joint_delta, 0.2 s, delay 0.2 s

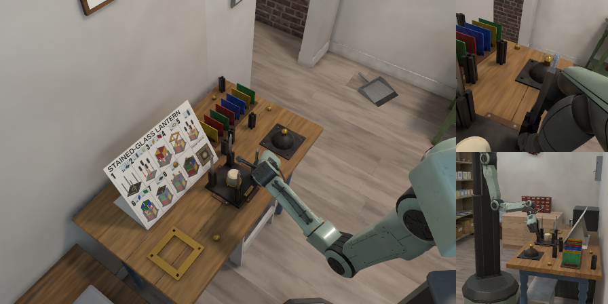R joints -37 7 94 -33 -73 85, 585 263 85, 24 29 -93, 78 -63 1, 8, tips 20 37 148, 21 75 150, 8 54 76, -13 52 67. Torso joints 747. Base. Camera -252 419 1285, 61 -3 -79, -5 -100 1

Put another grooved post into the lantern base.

R500500500499499500504t500497500i500503500m500500500r500500500 B500500500
